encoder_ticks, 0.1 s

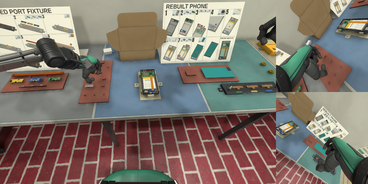R joints 134 95 -103 122 -92 76 -161, 434 -358 291, -1 0 -100, 98 17 -1, 24, tips 17 20 106, 16 73 108, 6 44 74, -10 40 66, -21 39 59. L joints 90 63 -95 112 60 -48 38, 527 191 88, -1 0 -100, -93 36 0, 13, tips 18 -27 107, 18 -67 108, 7 -43 75, -10 -40 66, -21 -39 60. Torso joints 232. Base. Head 0 45. Camera 139 0 495, 60 0 -80, 0 -100 0
3571,3132,876,3440,1007,2914,212,24,17,20,106,16,73,108,6,44,74,-10,40,66,-21,39,59,3073,2770,962,3323,2731,1496,2486,13,18,-27,107,18,-67,108,7,-43,75,-10,-40,66,-21,-39,60,232,0,0,2048,2048,2560

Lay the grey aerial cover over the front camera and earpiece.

3571,3132,876,3440,1006,2914,212,24,17,20,106,16,74,108,6,44,74,-10,40,66,-21,39,59,3043,2793,968,3327,2627,1457,2651,13,18,-27,107,18,-67,108,7,-44,75,-10,-40,66,-21,-39,60,232,0,0,2048,2049,2558
